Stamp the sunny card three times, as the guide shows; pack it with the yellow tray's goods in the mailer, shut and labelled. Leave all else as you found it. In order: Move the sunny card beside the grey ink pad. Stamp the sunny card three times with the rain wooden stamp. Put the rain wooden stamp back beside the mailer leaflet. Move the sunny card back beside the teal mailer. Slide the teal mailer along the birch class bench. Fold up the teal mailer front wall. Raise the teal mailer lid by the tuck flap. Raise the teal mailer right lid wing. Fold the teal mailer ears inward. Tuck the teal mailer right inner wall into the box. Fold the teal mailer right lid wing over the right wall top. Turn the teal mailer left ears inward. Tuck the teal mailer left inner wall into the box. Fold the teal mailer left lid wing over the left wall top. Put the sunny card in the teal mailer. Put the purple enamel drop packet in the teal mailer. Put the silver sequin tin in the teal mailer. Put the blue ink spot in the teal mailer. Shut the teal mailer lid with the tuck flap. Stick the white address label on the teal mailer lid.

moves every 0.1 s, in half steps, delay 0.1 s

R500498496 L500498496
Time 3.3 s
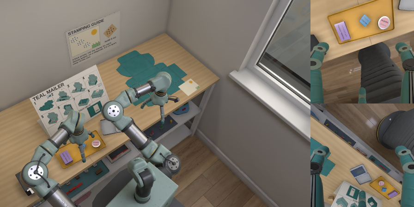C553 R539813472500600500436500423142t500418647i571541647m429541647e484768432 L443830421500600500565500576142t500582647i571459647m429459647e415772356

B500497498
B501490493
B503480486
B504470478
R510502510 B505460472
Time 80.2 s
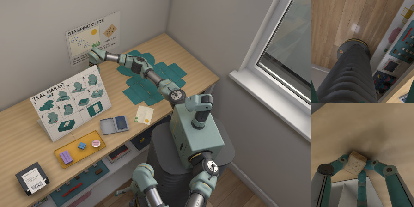C553 R436873563485598487597512479029t500460653i513505647m489506647e514821561 L520839364500600500400500492142t500609627i595445629m405445629e558786305

Rt500475497i497503500m499502500
Ri496504499
Rt500472496
Rt500482494i500499500m500499500
Rt500495496i502498501
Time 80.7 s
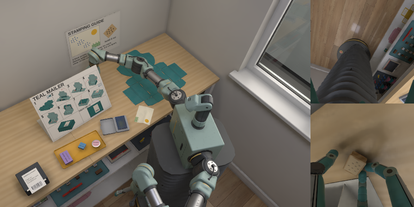C553 R435874563485598487597512479050t500430649i509509646m488508647e514821561 L520839364500600500400500492142t500609627i595445629m405445629e558786305

Rt500505498
Rt500509500i501499500
hold
Rt500503500
hold
hold
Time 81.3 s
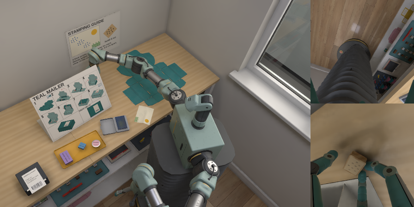C553 R436873564485598487597512479045t500436647i511507647m488507647e514821561 L520839364500600500400500492142t500609627i595445629m405445629e558786305

R506498498 L507502472
R510496496 L512508446
R510484496 L515512423
R508468496t500501500 L517512419
R508446500 L517512419
R508426502 L515512419
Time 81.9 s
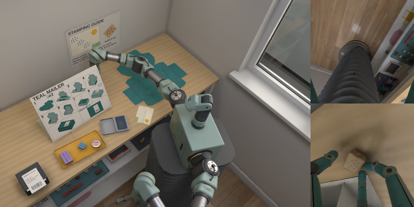C553 R436872563485598487597512479045t500437647i511507647m488507647e515820562 L522841354500600501400500492142t500609627i595445629m405445629e568789300

R512406504t500501500 L515512421
R512398504 L513510425
R512424502 L512508448
R506458500
R504490498
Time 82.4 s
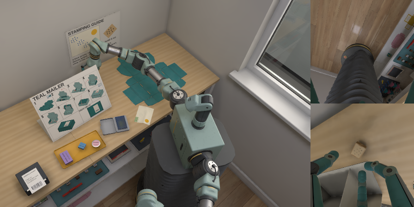C553 R438853564485598487597513479044t500438647i511507647m488507647e515812562 L525844337500600501400500492142t500609627i595445629m405445629e582794296

L500498500
hold
hold
B500501496
B501504488
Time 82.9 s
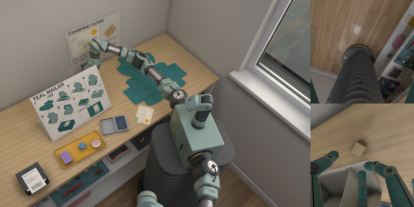C553 R438853564485598487597512479044t500438647i511507647m488507647e516812562 L525844337500600500400500492142t500609627i595445629m405445629e581794296

B501507479
B502511470
B502513462
B503516453
B503518446
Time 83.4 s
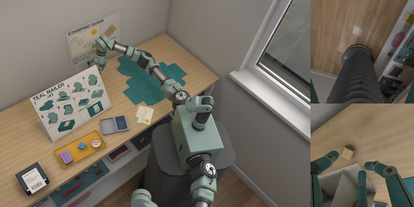C553 R449853572484598488595512472044t500438647i511507647m488507647e525812564 L517844339500600500400500500142t500609627i595445629m405445629e571794293

R502496500 B504521439
B505523432
B505525426
B506527422
B506528418
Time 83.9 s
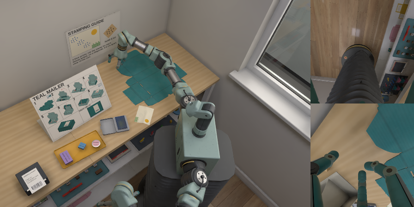C553 R486853591482598492585512449044t500438647i511507647m488507647e561812564 L495844348500600500403500524142t500609627i595445629m405445629e532794291

B506529414
L502498498 B506530411
B507530410
B507530410
B507530411
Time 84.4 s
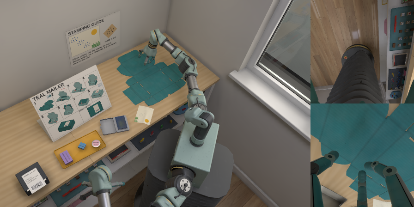C553 R536853602480598498566512426044t500438647i511507647m488507647e600812553 L472844367500600500415500552142t500609627i595445629m405445629e489794302

B507530412
B506529414
B506528417
B505527422
B505525427
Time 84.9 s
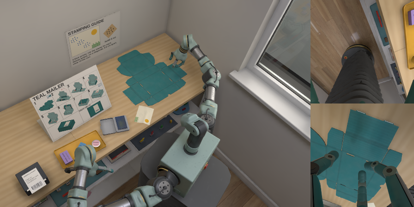C553 R581853598480598504544512411044t500438647i511507647m488507647e627812536 L457844389500600500432500573142t500609627i595445629m405445629e459794319

B505523432
B505521438
B504519445
B502516454
B502513462
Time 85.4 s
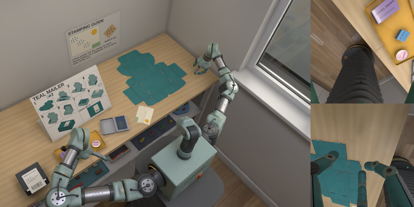C553 R618853585482598508522512403044t500438647i511507647m488507647e649812514 L449844410500600500451500587142t500609627i595445629m405445629e435794341

B502510470
B501507478
B500504488
hold
hold
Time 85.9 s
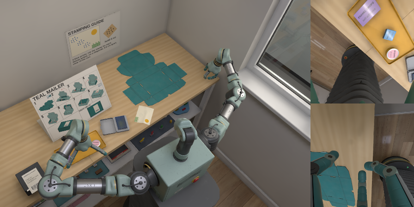C553 R632853577483598510513512402044t500438647i511507647m488507647e656812504 L447844420500600500459500591142t500609627i595445629m405445629e427794352

hold
hold
hold
R456498492502488498500
R411498485502476494500
